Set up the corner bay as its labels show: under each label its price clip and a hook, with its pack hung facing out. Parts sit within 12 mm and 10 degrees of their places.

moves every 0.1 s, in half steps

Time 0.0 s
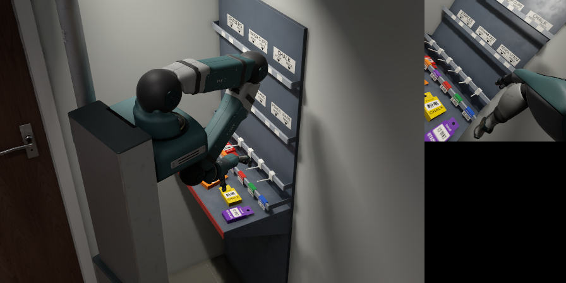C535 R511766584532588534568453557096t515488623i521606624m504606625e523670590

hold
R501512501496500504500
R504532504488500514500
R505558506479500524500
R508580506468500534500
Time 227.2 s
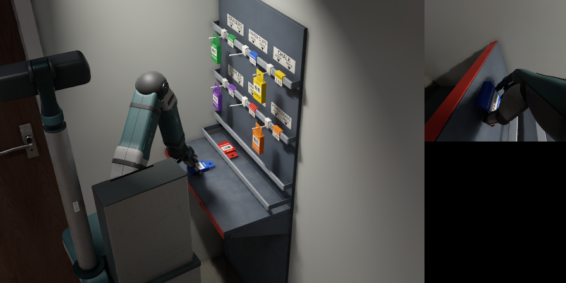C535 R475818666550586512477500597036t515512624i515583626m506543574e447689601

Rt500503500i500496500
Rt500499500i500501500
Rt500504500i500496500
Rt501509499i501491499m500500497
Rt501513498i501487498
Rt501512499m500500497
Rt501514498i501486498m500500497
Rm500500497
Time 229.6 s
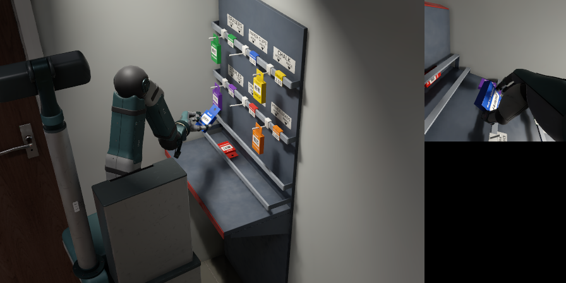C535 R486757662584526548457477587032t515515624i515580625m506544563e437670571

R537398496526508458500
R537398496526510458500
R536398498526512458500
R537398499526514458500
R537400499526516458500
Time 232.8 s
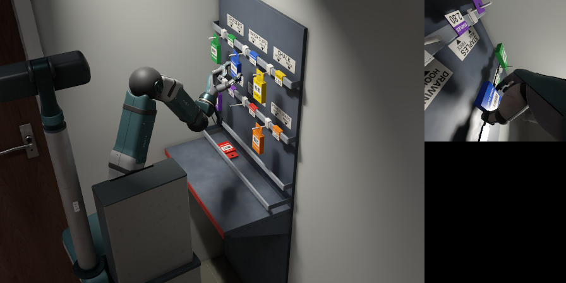C535 R513709666585453521460468586034t514514624i515581625m506544563e447674578

Rt500496500i500504500
Rt500489500i499510500m500499503
Rt501488500i500511500m500499506
Rt501492500i500507500m500500507
Ri500502500m500500506
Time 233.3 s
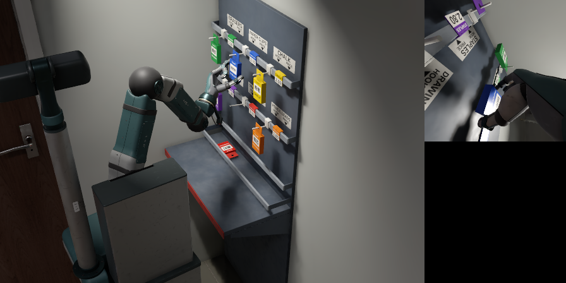C535 R513709666585453521460468586052t515502624i515593625m506544569e447674578

Rm500500505
Rm500500504
hold
hold
R477500489500498500500t500492500i500508500
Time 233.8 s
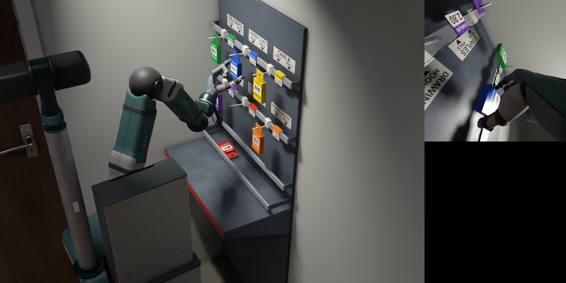C535 R513709666585453522460468586053t515501624i515593626m506544574e447674578

R454502479500494500500
R443512479497490505500
R447532491491488514500
R457560512483484523500
R466582528477482534500
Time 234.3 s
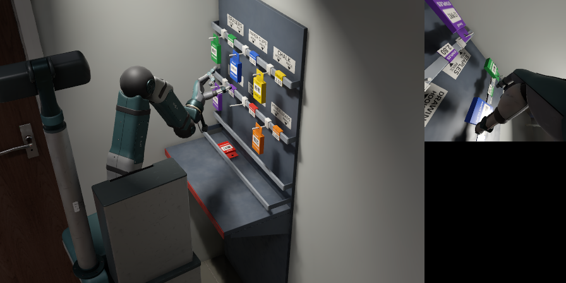C535 R500719665587466535455470584064t515493624i515601625m506544574e441671574

R472594538474482540500
R475594541472484541500
R475594544471486542500
R476592545471488545500
R479592546469490546500
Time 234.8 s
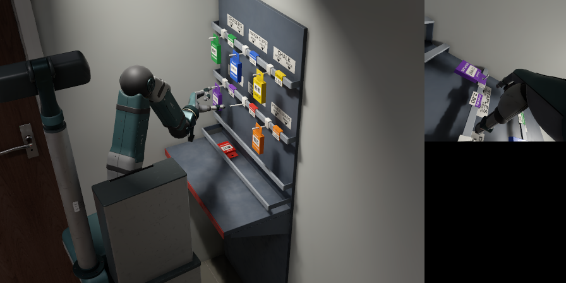C535 R494745676587511549455473585064t515493624i515601625m506544574e441672577

R480592547468494548500
R483592550468496548500
R482592551466498546500
R482594551465502545500
R482594551465504545500
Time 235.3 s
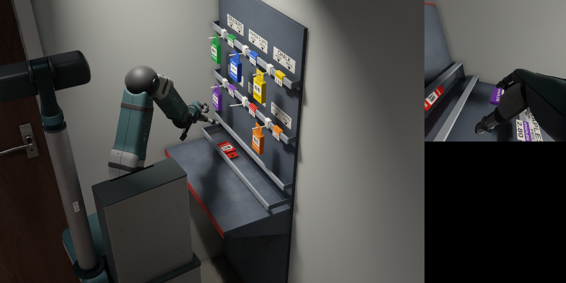C535 R490772689572558539464483592064t515493624i515601625m506544574e443677586

R481594554466508544500
R481594554465510542500
R483594553465512539500
R485586549467512535500
R485568537473510527500
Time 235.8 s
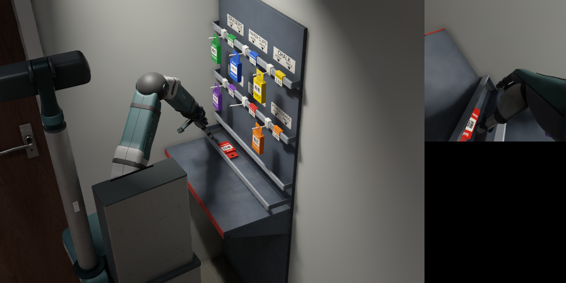C535 R486797701548587510476502597064t515493624i515601625m506544574e447691603

R489548526481508517500
R492524512491504508500
R497508505
hold
R499500501500500500500
